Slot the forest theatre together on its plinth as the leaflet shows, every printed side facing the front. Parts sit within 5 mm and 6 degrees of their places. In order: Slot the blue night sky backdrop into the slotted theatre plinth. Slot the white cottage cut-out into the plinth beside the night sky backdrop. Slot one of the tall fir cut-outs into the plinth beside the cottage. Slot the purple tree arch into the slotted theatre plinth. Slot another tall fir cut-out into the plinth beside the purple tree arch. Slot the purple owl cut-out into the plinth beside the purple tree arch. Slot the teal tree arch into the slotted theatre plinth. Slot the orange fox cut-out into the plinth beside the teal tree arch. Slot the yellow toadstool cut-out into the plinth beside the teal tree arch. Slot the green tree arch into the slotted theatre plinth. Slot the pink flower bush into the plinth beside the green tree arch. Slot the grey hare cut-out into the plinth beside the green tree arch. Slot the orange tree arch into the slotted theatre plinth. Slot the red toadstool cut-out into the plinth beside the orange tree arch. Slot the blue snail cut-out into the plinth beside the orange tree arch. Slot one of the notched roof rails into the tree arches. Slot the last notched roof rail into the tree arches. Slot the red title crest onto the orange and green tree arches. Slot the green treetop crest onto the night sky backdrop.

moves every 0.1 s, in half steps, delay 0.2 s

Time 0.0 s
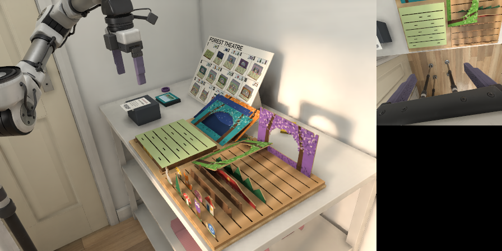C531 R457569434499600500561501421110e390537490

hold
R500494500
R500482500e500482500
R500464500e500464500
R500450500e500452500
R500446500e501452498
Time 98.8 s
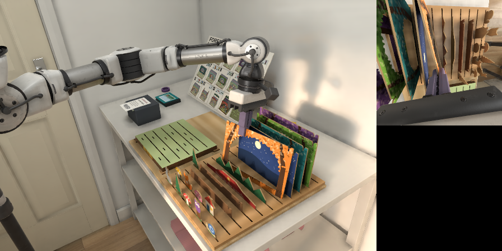C531 R532614421485598486426480436002e453564453

R494488499505508493500e488486510
R494492501508512489500
R494492501508514485500
R494494501506514487500
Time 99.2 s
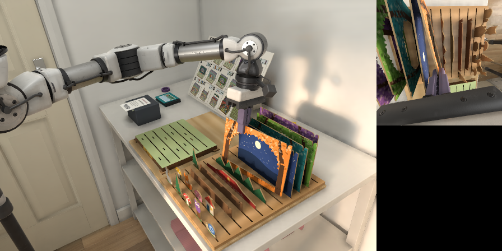C531 R531611421488599489423484438002e451562454

R496498501503510490500
R498502502503506494500
R498502500503506494500
R498502500503506494500
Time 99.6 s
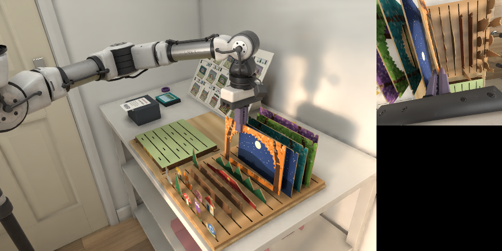C531 R530610421496600494417493445002e448562457

R496502499503506494500
R496504501503504496500
R498502502503504496500
R500502500503504496500
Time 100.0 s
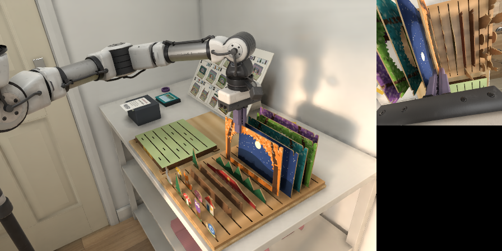C531 R529611421500600496415498448002e446562458

hold
hold
hold
R500504500
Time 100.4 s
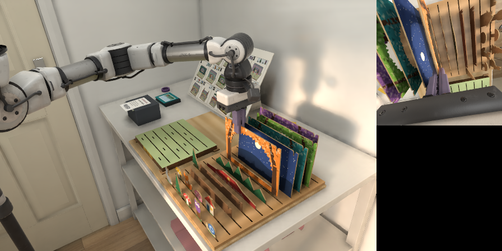C531 R529611421502600497413500450002e445562459

R498508500
R498510500
R500508500
R500506500
R500506500
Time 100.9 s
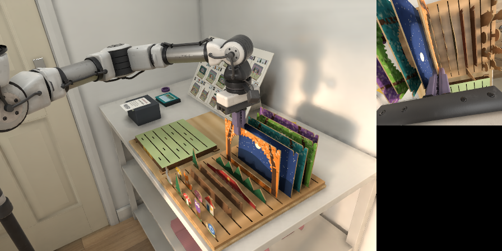C531 R529612421502600497413500450002e445563459

R500506500
R502506498502500500500
R503506496504500503500
R503504496
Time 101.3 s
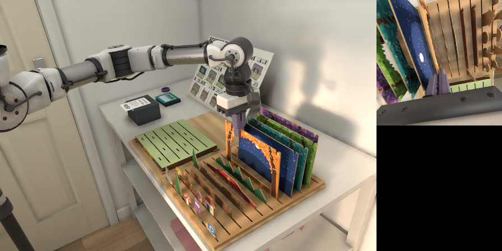C531 R529614421502600497413500450002e445564459

hold
hold
hold
hold
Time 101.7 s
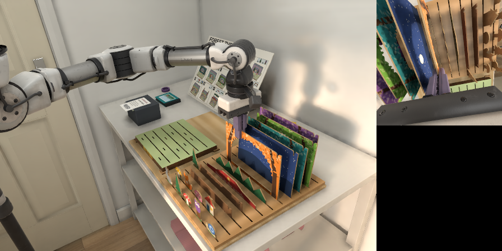C531 R529615420501600499413500450002e446564458

R500506500
R500510500500500500511
R500508500
hold
hold
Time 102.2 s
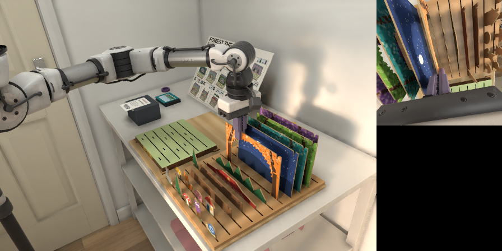C531 R529616420501600499413500450003e446564458

R500496500
R500476500e500478502
R500454500
R500448500
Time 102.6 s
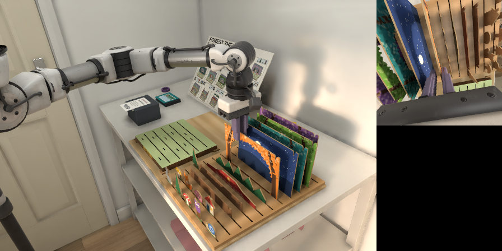C531 R529615420501600499413500450013e446564458

R502456500
R512476502
R524490503500500500512
R540500506
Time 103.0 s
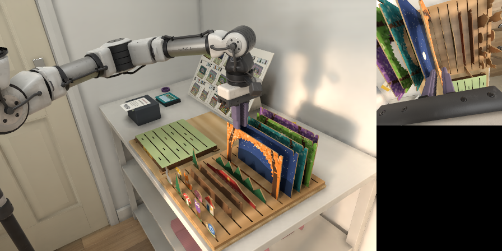C531 R530606420501600499413500450013e446559458

R547504509
R533504507
hold
hold
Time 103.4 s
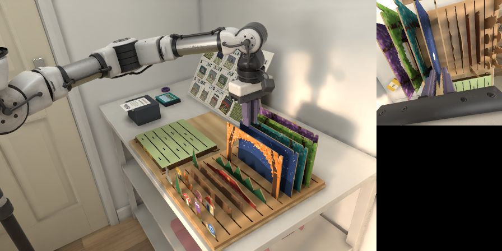C531 R538606422500600499413500450022e452558454

hold
hold
hold
R513502478
R526504457e535494471
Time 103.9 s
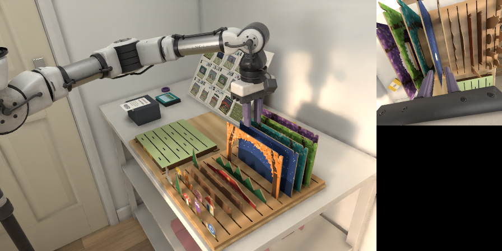C531 R538606422501600499413500450025e453558453

R530512450
R524520461502498500500
R513530478
R505532493
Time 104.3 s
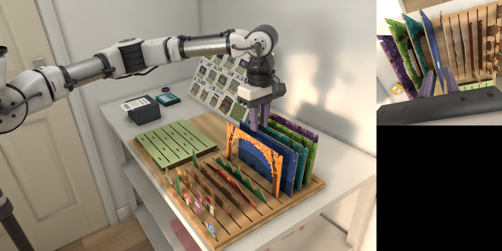C531 R542607415501600499413500450025e457558449

R500534498
R500530498
R500518500
hold
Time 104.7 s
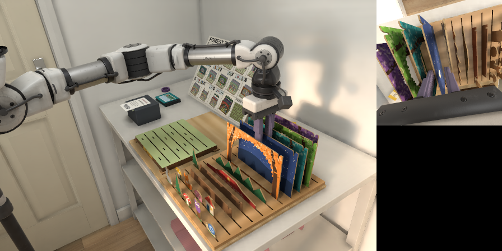C531 R544613412500600500414500449025e459561447

hold
R500500500500500500475
hold
hold
hold
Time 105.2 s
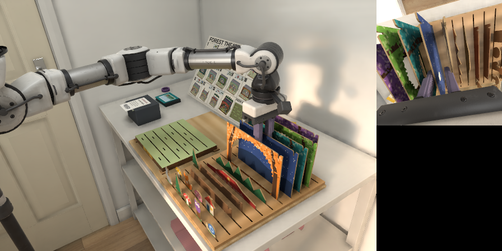C531 R544616412501600500414500449025e459563447

hold
hold
R500496500
R500484500
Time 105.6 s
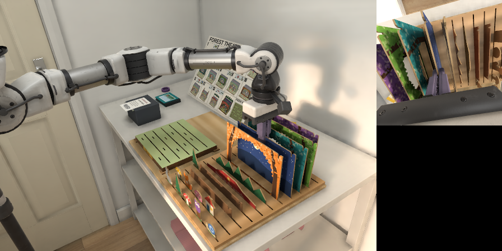C531 R544616412500600500414500449002e459563447

R500470502
R492466511e493478509
R484470526e481480519
R469474548498500500500e463488535
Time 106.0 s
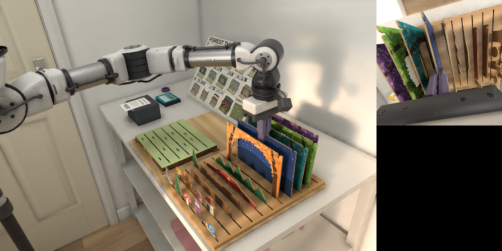C531 R544613412500600500414500449002e459561447

R458472567e449492545
R448476581e436494551
R445478587e432490549
R442482591498500500500e433496547
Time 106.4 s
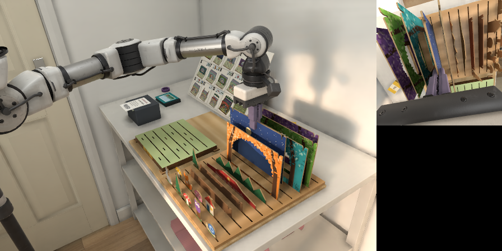C531 R538607421501600499414500449002e452558453

R444486593
R446494593
R444502593e435502533
R442504591498500500500e433500533
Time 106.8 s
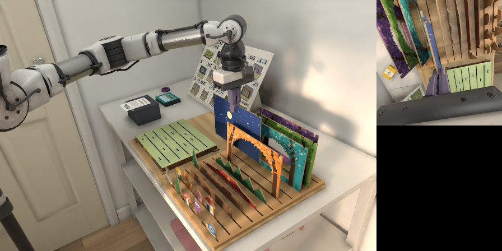C531 R527603440502600498414500449002e438557463

R437506588e427504528
R428508578e421506527
R420510567500500500500
R416512552
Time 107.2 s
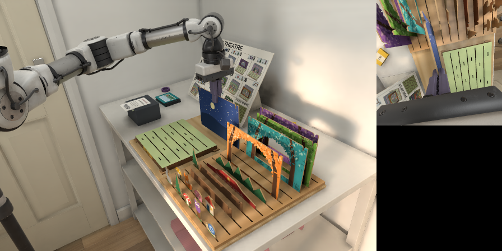C531 R515604459502600497414500449002e424559470

R419514541
R437516527
R459514518
R480510509e482502501
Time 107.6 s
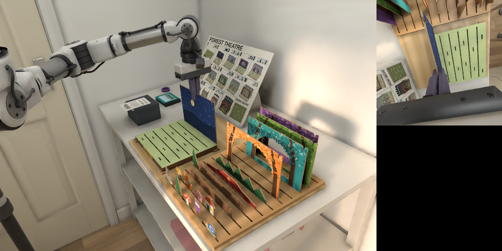C531 R498606471502600497414500449002e407561474

Re492494501
hold
hold
hold
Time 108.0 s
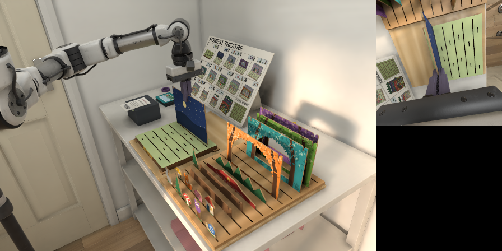C531 R493608474502600497414500449002e401562474

hold
hold
R500498502
hold
hold
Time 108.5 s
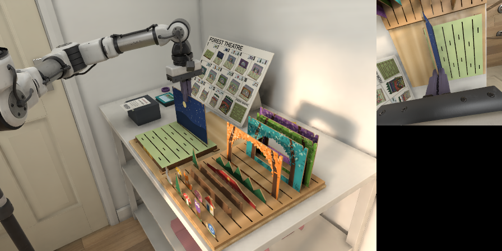C531 R493608474502600497414500449002e401562474

R500500500
hold
R500502500
R500508498
R500510498498500500500
R500510498
R497508504
